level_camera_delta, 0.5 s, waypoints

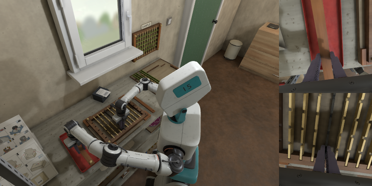R -111 1099 753, 0 100 0, 71 0 71, 5. L -359 1036 527, 0 100 0, 71 0 71, 29. Base. Camera 1147, 2 69 72, 100 -2 0

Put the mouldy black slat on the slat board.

R505467507500500500495 L500500500500500500471 B500500500
